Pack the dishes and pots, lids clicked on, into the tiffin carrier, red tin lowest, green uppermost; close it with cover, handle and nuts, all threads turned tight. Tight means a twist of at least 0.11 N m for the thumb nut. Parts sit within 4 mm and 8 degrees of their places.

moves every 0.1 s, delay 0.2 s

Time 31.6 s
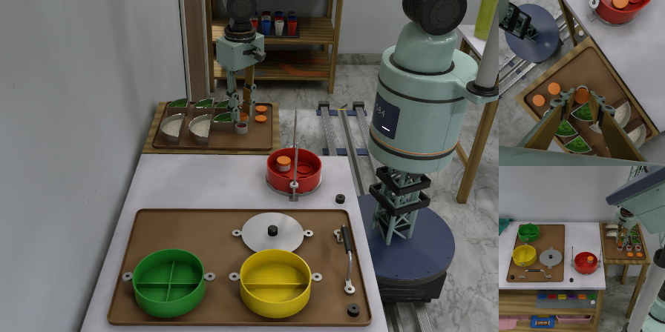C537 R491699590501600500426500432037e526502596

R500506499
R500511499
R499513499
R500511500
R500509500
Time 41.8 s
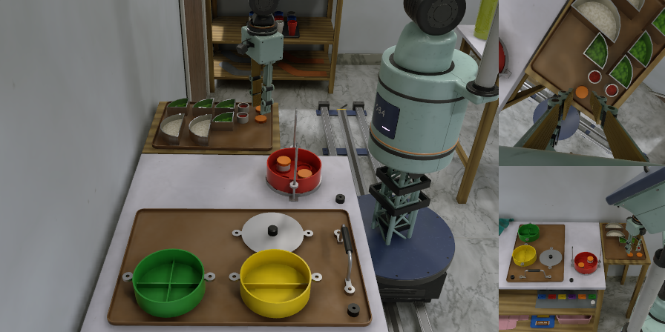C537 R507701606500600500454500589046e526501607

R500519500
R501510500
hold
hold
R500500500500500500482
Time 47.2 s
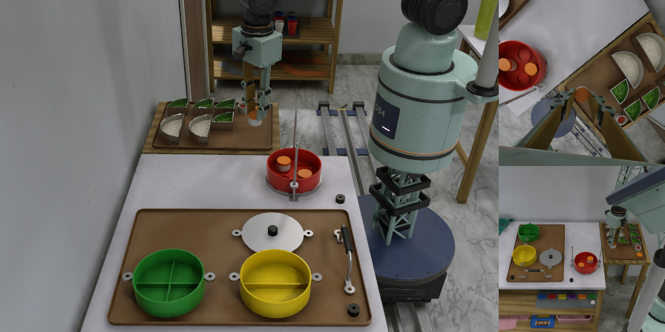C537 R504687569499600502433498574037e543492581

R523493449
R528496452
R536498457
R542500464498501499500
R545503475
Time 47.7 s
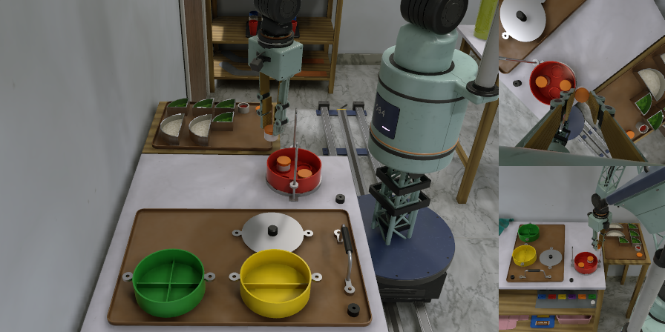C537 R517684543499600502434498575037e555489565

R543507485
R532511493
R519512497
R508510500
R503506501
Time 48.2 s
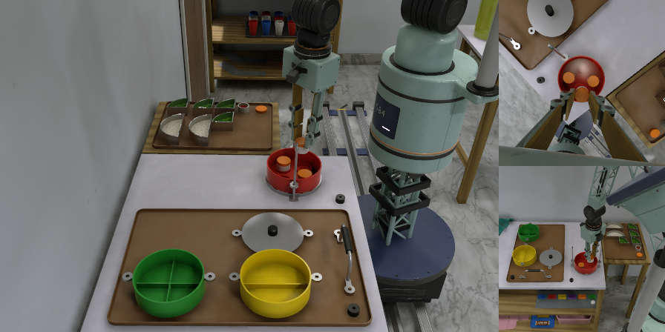C537 R535687535498600501434498575037e562489556

hold
hold
R500500500
hold
hold
R500511500
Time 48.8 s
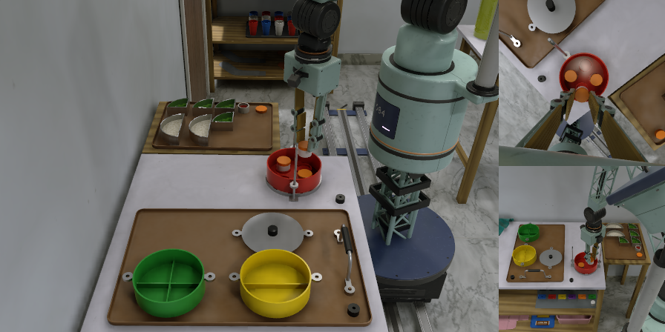C537 R536689535500600500434500575037e560491555

R500522500
R500528500
R500524501
R500519501
R500514500
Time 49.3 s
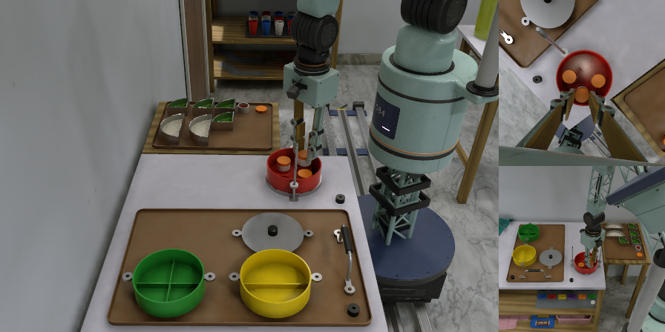C537 R536699535500600501434500575037e552498548

R500507500
hold
R500501500
hold
hold
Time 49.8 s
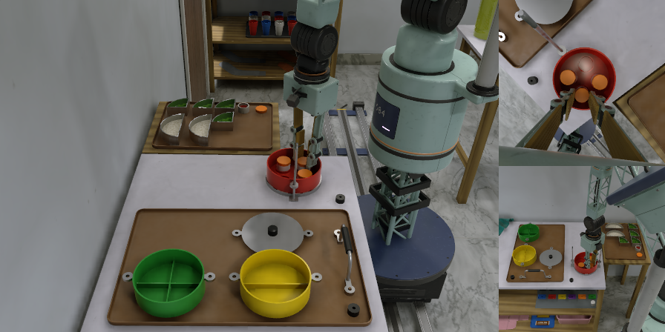C537 R536703535500600500434500575037e549501546

R500501500500500500510
R500501500500500500509
hold
hold
hold
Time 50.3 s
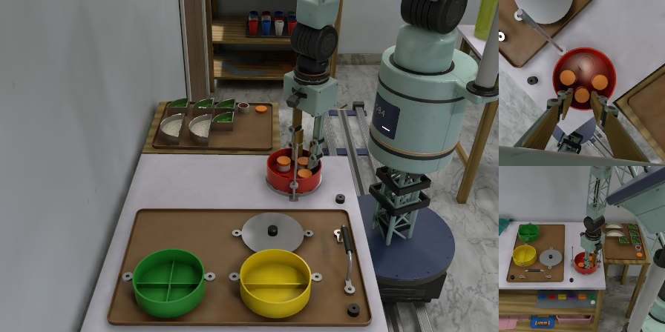C537 R536703535500600500434500575046e549502546

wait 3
R500487500
R499472500
R493460500500502500500
R483459500500504500500
R469471509500507499500
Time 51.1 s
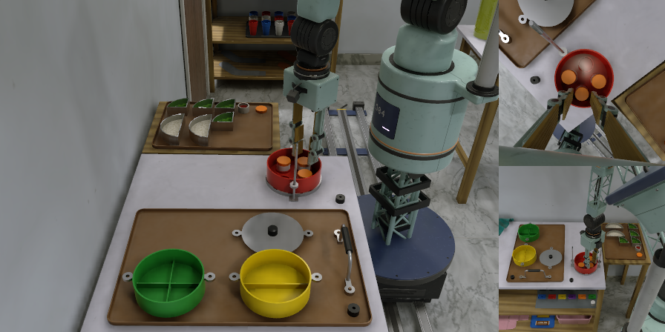C537 R536695535500600500434500575046e557493553

R460486521500511499500
R460498535500513500500
R471500546500512500500
R481501553501512501500
R486503556502513501500
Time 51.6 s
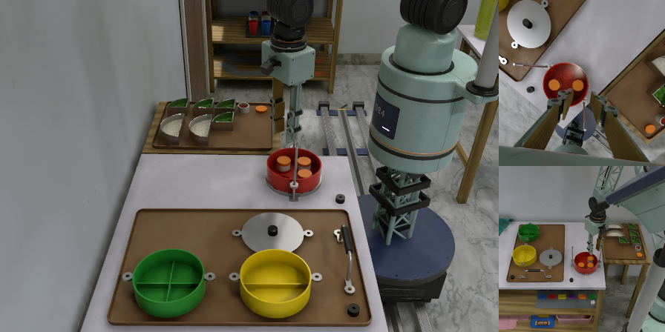C537 R520685543501600499446501584046e555489566

R492506556502513502500
R494508557502512501500
R496510557502512501500
R496509557502513501500
R497510557502513500500
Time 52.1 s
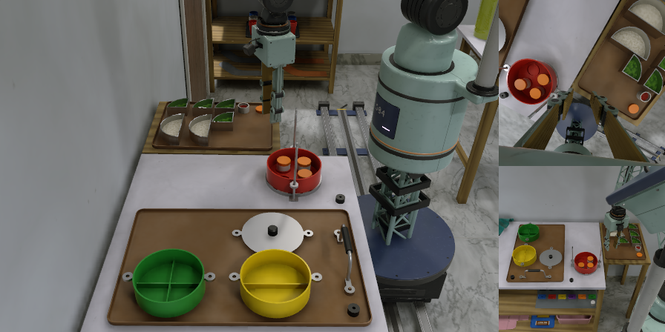C537 R513687575501600498469502595046e544489589

R496509557502513500500
R496509557503512500500
R496510556503511500500
R494513551502510500500
R492515544502508500500
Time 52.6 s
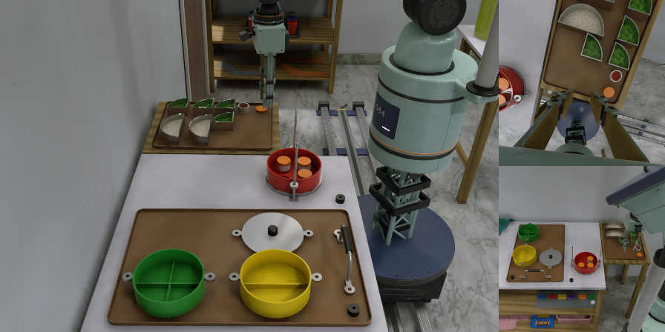C537 R511691602500600498490502599046e538492606

R494517530502505500500
R497517517502503500500
R498512508
R500506503
hold
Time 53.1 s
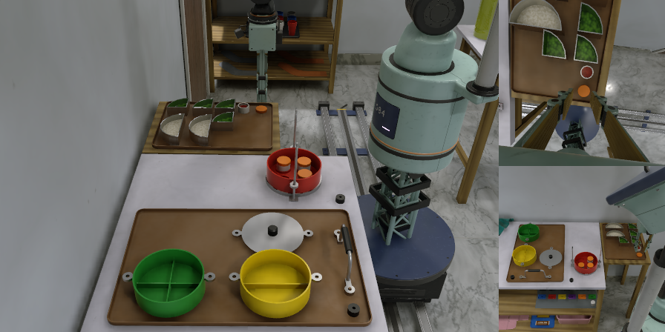C537 R508699621501600499504501600046e528499621

hold
R500500501
hold
hold
hold
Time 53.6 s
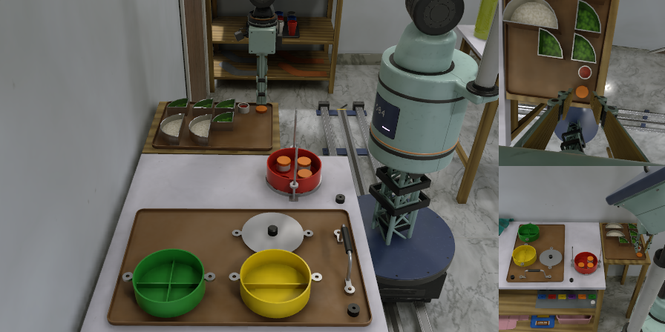C537 R508700621500600500504500600046e528499620

R500512500
R500523500
R499526500
R501519500
R501510500
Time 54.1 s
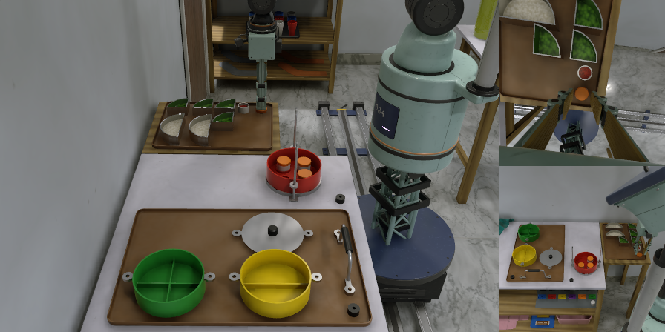C537 R508708622501600500504500600046e521506621

hold
hold
hold
R500500500500500500482
hold
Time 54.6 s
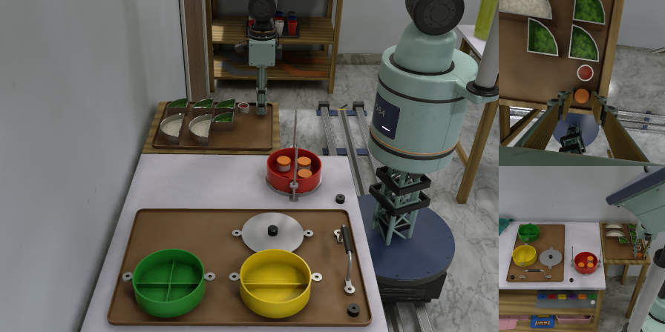C537 R508710621500600500504500600046e518508621

hold
hold
hold
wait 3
R500491500
R498480500
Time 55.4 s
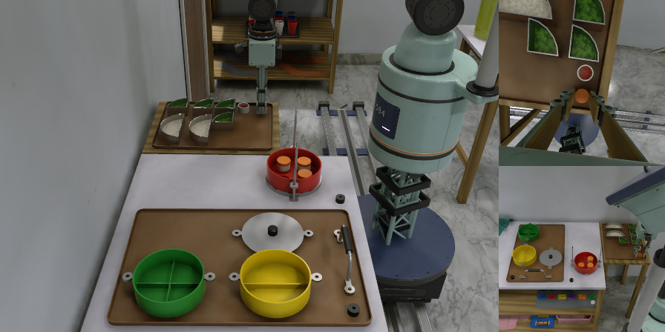C537 R508710621500600500504500600037e518508621

R489471501
R478471501
R471478501
R470488501
R476499501
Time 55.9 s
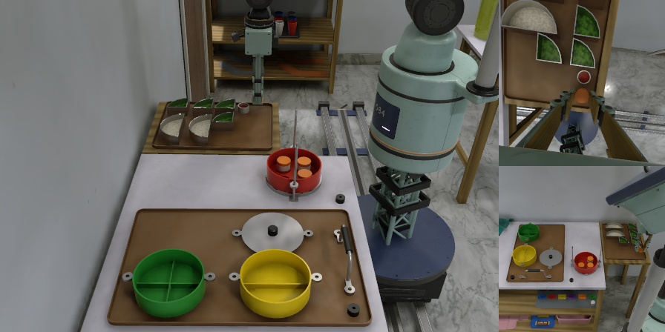C537 R502698622500600500504500600037e529498620

R484504501
R492505501
R498504500
hold
hold
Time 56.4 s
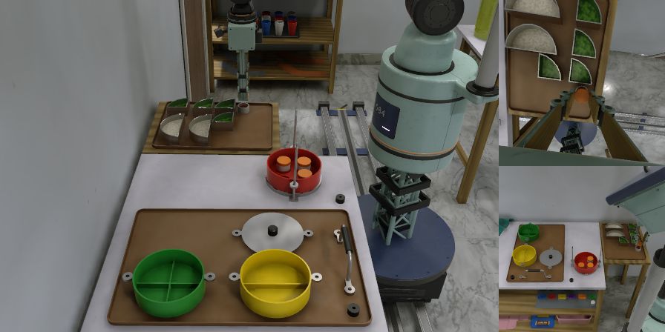C537 R492698622501600500504500600037e526501620

hold
hold
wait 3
R500506500
R500512500
R500514500
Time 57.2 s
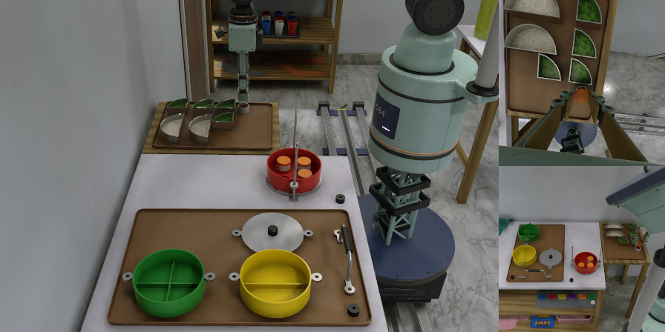C537 R493699622500600500504500600037e526501620

R500511499
R500508499
R500507500
R500506500
R500507500
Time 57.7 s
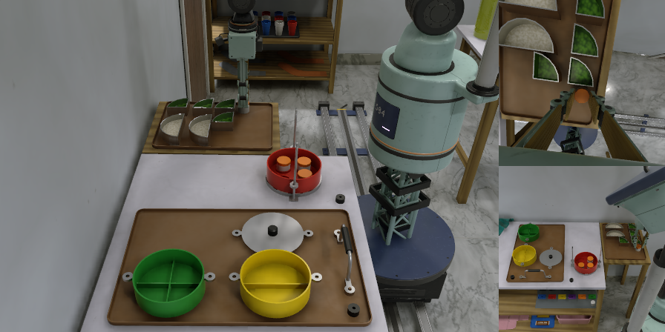C537 R493705622500600500504500600037e520506620

R500510500
R500512500
hold
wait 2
R500499500
R501485497500499500500
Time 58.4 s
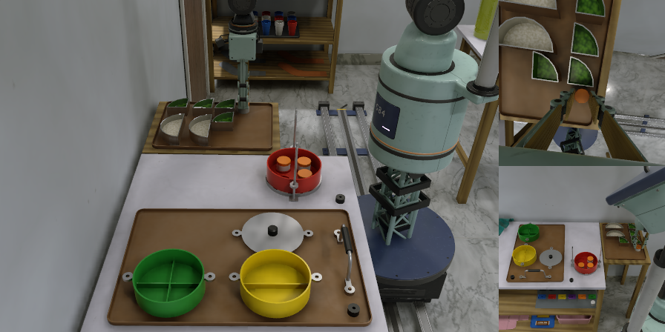C537 R493705622500600500504500600037e520506620

R505473484500496500500
R509468468500493500500
R512477455500491499500
R514487449500489499500
R514492446499488499500
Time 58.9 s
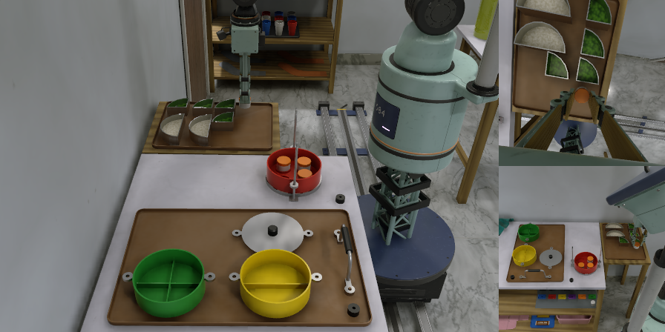C537 R495695613499600501497499600037e531497611

R515492446498488499500
R516492446498488499500
R516493446498489499500
R516493446498489499500
R515493446498488499500
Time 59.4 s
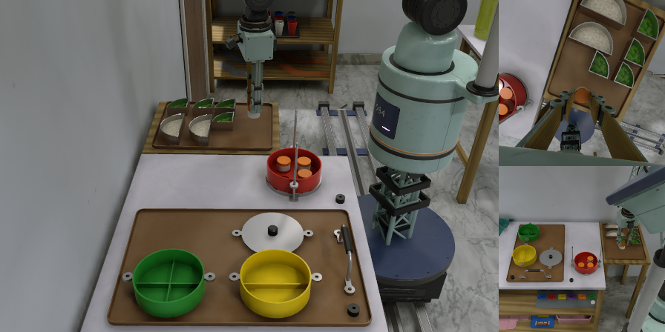C537 R503690585499600502476498597037e539493589

R515492446498488499500
R516492446498488499500
R516494446497488499500
R515495445497488498500
R515495445498488498500
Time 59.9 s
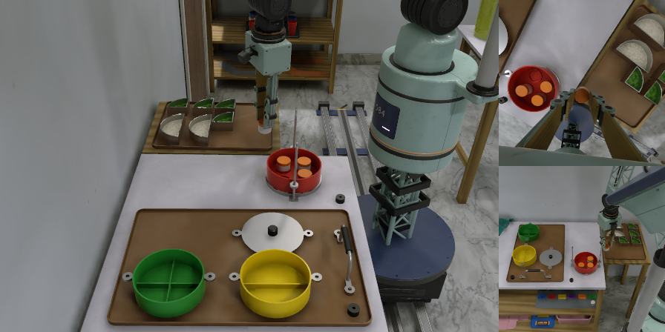C537 R510687559499600502458497591037e547491574

R516496446498488499500
R514500449498490499500
R512505456498491499500
R508510468498493499500
R506512482497496499500
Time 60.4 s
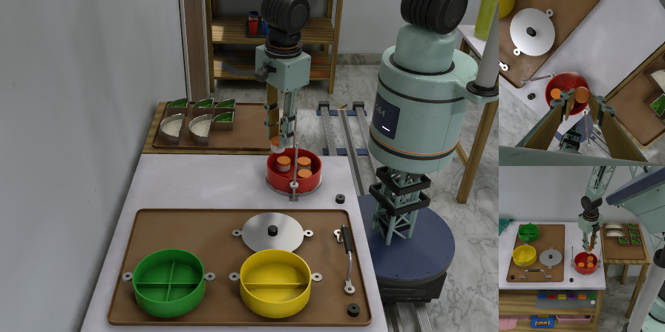C537 R518685531499600502440498580037e556492557

R502509492
R500505498
R500502500
hold
hold
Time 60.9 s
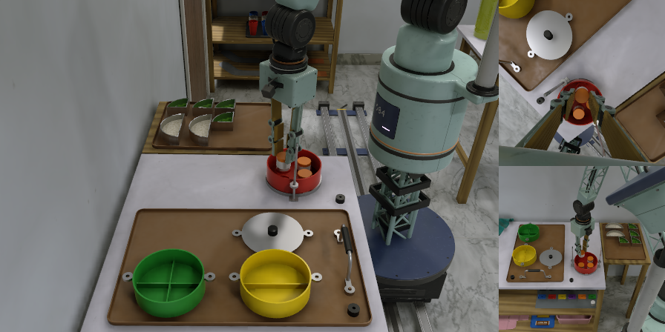C537 R520689521500600500435500576037e555496550

hold
hold
R500510500
R500521500
R499527500
R500525501
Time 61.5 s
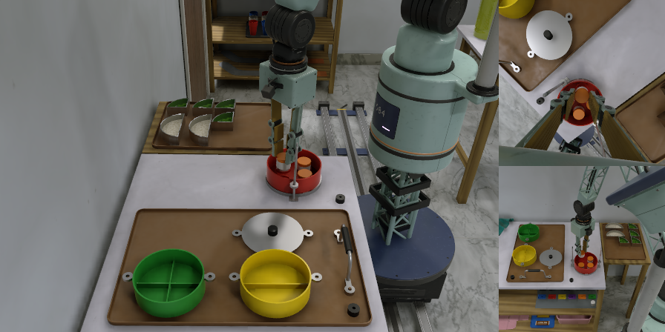C537 R521691522500600500435500576037e554497550

R500520500
R500515500
hold
R500502500
hold
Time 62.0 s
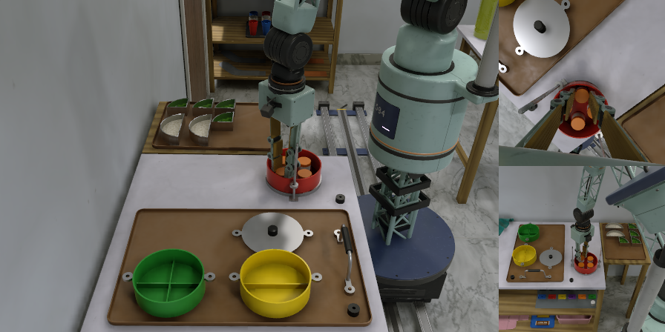C537 R520703521500600500435500576037e546505543

R500501500
hold
hold
R500500500
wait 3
R500500500500500500510
R500500500500500500508
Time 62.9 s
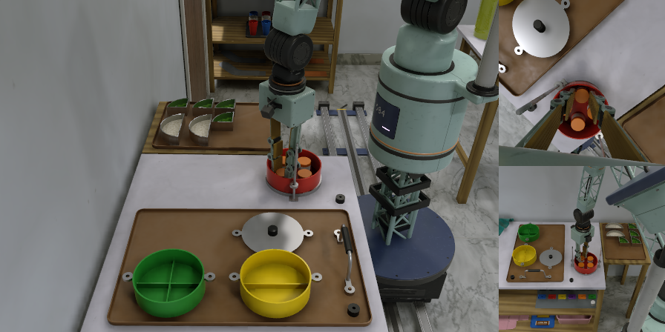C537 R520703521500600500435500576037e546505543

hold
hold
hold
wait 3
R500487500
R500473500
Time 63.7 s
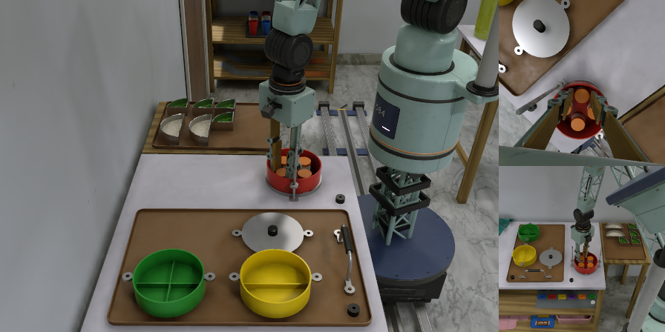C537 R520703521500600500435500576045e546505543

R499458501
R493453498
R480462487
R469478473
R472493458501503499500
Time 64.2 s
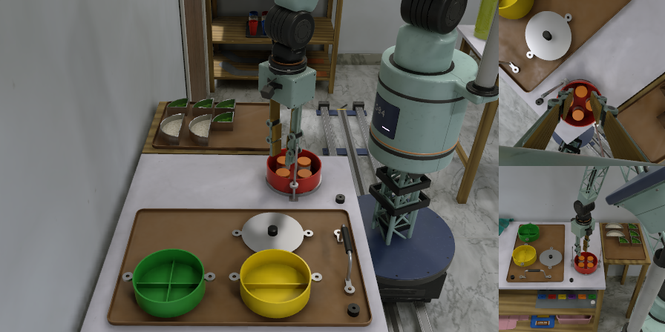C537 R518685521500600499435500576046e557493553

R483498449501507500540
R493500444500511501540
R497502442499513501540
R501501442499514501540
R502501442498514501540
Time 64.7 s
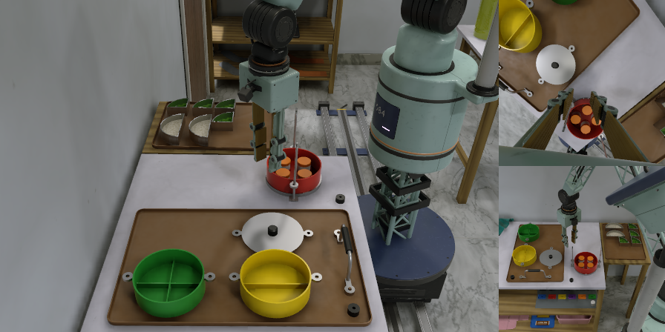C537 R508681500501600501442499582047e556498544

R504501443498514501540
R505500443498514501540
R505502442498514500540
R504501443498514500540
R504501444498514500538
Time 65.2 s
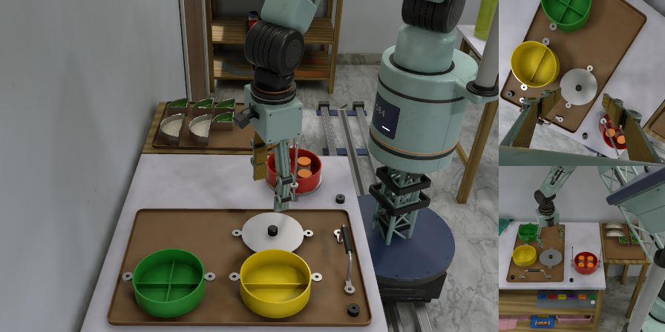C537 R510681466500600502468498595123e560509524

R503502443498514501500
R502505444497514501500
R501512447497513500500
R499525463498509500500
R499536479498505501500
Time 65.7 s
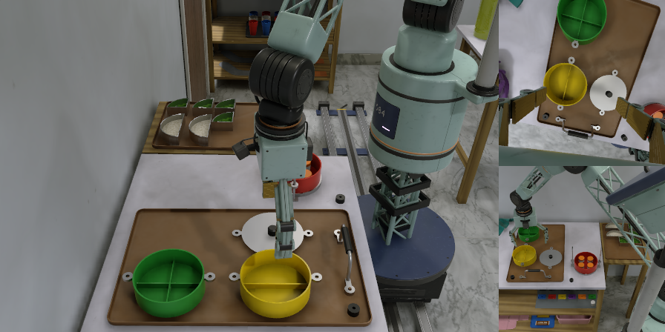C537 R512682436500600502494498600168e561523508

R499534492
R500524498
R500514501
R500507500
hold
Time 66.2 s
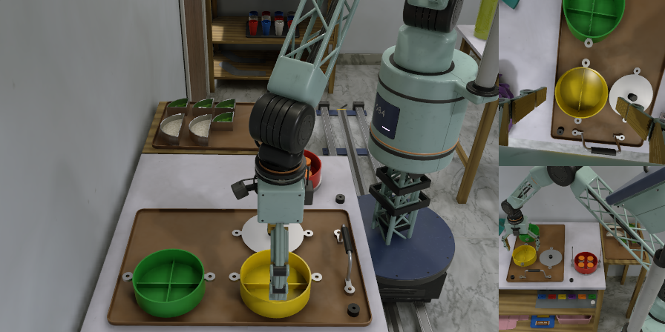C537 R511697428500600501501499600168e559533501

hold
hold
hold
hold
R500512500
R500523500
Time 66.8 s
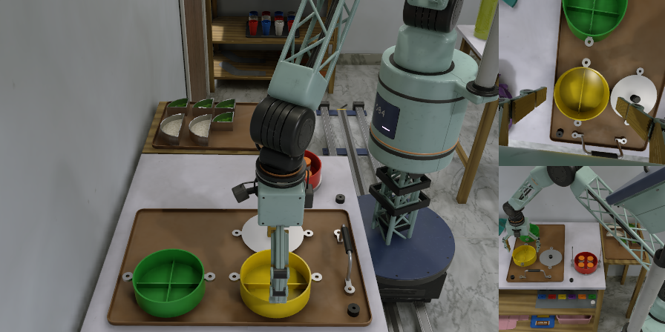C537 R511698428500600500501500600168e559533501

R499527500
R500519500
R500510500
hold
R500500500
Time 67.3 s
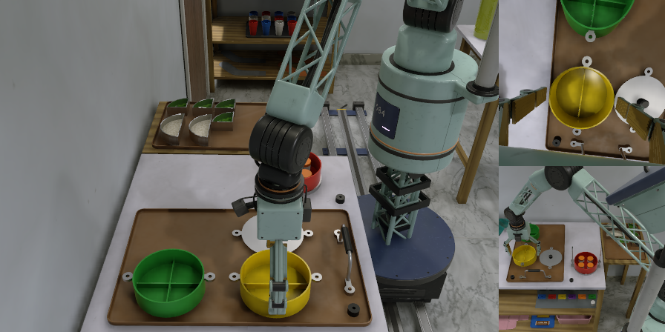C537 R511708428500600501501499600168e556539497

hold
R500500500500500500470
hold
hold
hold
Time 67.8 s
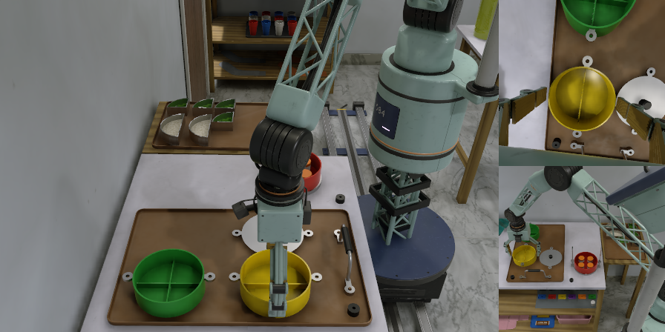C537 R511708428500600500501500600163e556539497

hold
hold
hold
hold
R500489501500499500500
R501476504500498500500
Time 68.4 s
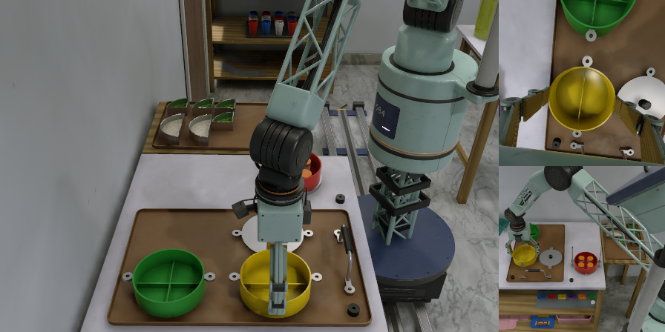C537 R511708428500600500501500600149e556539498

R502464516500494499500
R502461529500489499500
R501463538500486499500
R501466543501484499500
R498470545502483499500
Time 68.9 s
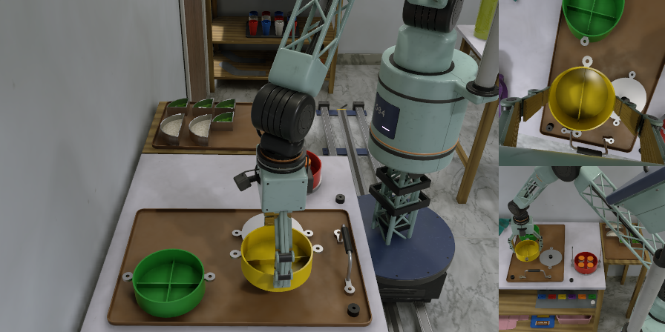C537 R512691439499600498486502599149e559523509

R497471545502483499500
R496471545502483499500
R496471545502483500500
R495470545503483500500
R495471545503483500500
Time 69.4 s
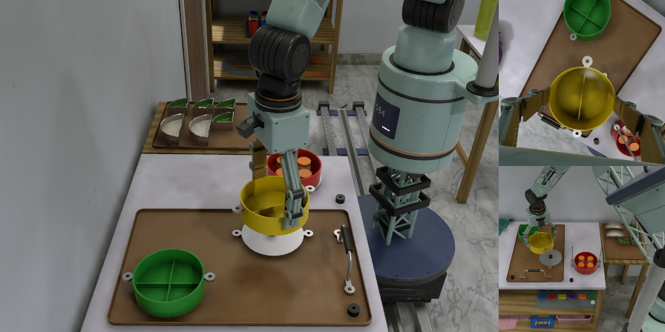C537 R511677460500600498458502591149e561509524

R494471545502483499500
R495471546502483499500
R496473546502483499500
R497477546502483500500
R498486547502482500500
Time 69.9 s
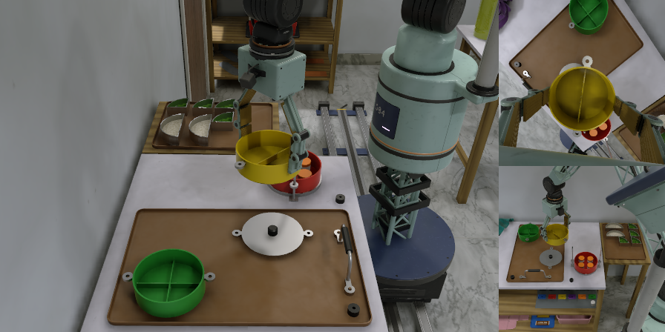C537 R508661487500600498429501570149e566491547

R499495548502482500500
R502500548502482500500
R506500547502482500500
R512499546502482500500
R519501542502482500500
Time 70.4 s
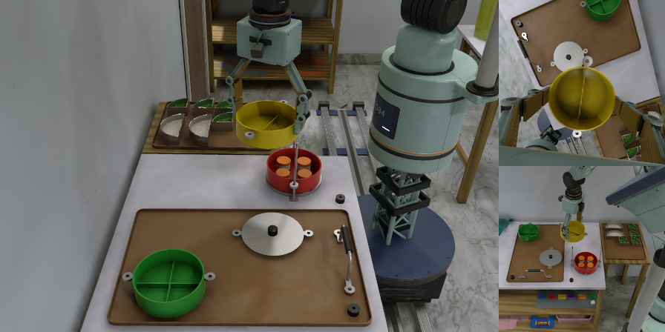C537 R509657512500600498410501543149e569483563

R528505534502482500500
R535511525502483499500
R532521513502486499500
R525529505502490499500
R516528501502494498500
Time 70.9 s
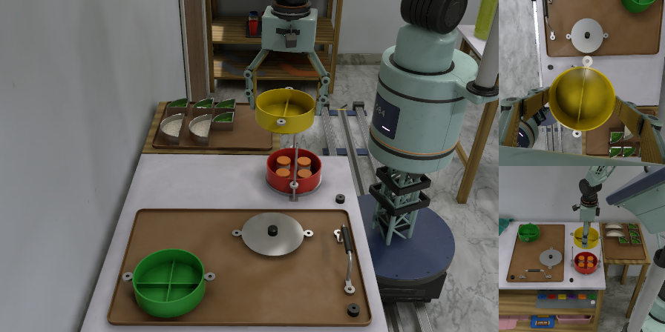C537 R522661528499600499401499515149e575478570

R509519500501497498500
R503510500
R500505500499500500500
R500501500
hold
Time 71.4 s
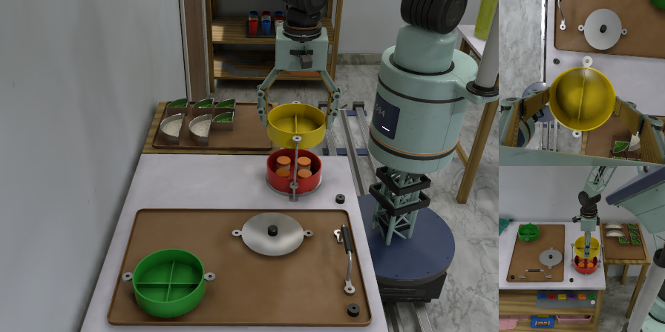C537 R528672528500600500400500507149e570483563

hold
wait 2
R500501500
R500502500
R501504500
R501504500
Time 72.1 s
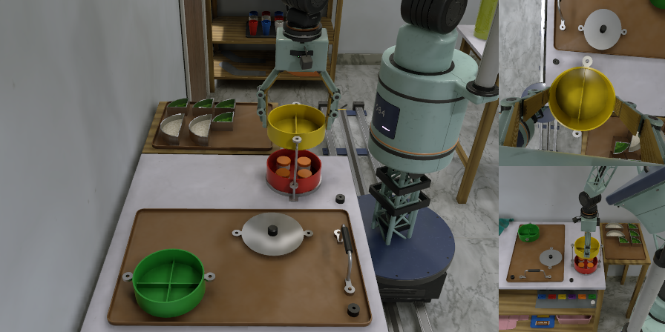C537 R528672528500600500400500507149e570483563

R500504500
R500504500
R500503500
hold
hold
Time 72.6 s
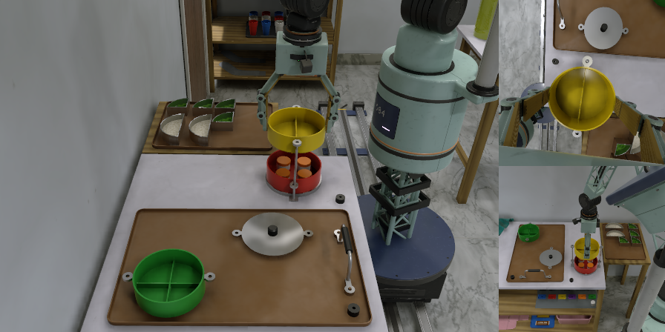C537 R528675528500600500400500507149e568484561

hold
hold
R500510500
R500521500
R499531499
R500533500
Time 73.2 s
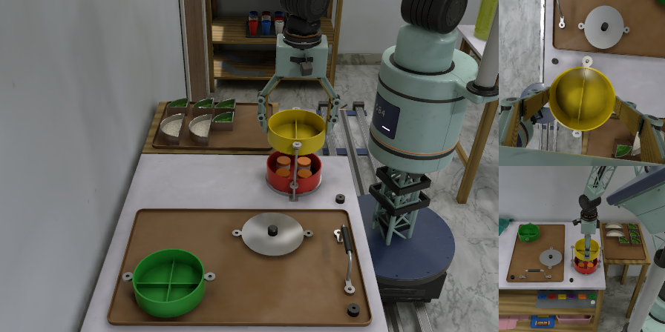C537 R528679528500600500400500507149e565487558

R500531500
R500525501
R500517501
R500512500
R500506500
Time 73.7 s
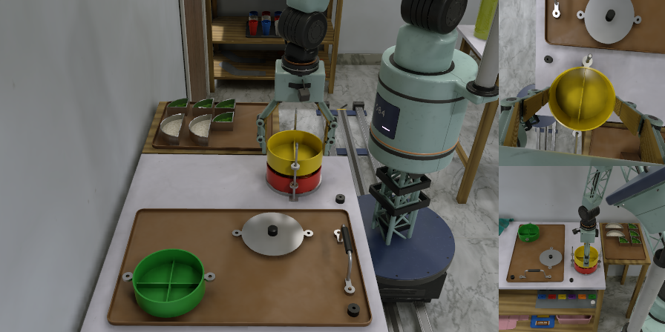C537 R528694528500600500400500507149e554497550

hold
hold
hold
R500500500500500500513
hold
hold
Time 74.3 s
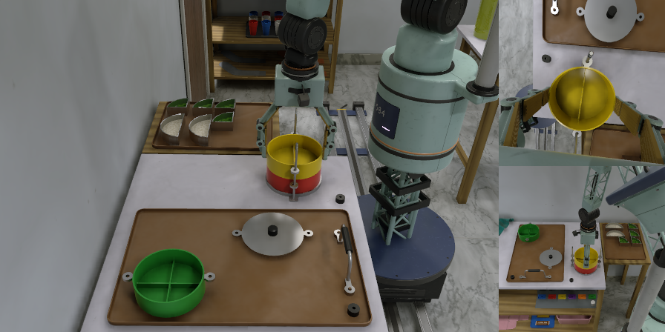C537 R528696528500600500400500507149e553498549

hold
hold
hold
R500487500
R499473500
R494460501
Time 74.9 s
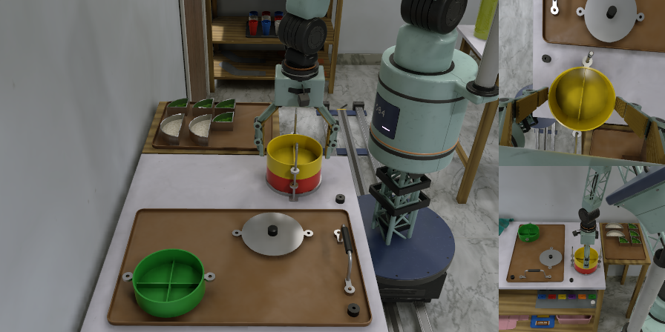C537 R528696528500600500400500507162e554496550

R485458503
R471466510
R459478518500502499500
R453489525500510499500
R456492531501520500460
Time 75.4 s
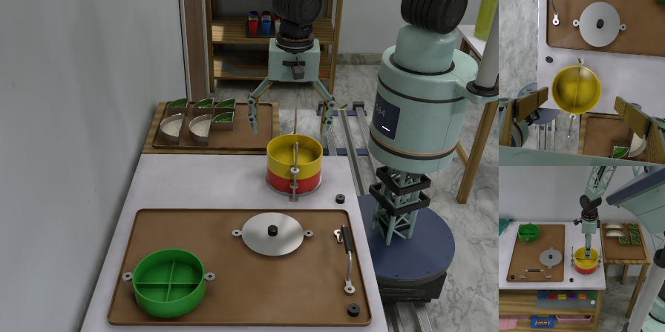C537 R519677531500600499400500507162e561487564

R461495533501527501460
R462498535501530501460
R464504537502531501500
R464510538502531502460
R466515538502531502460
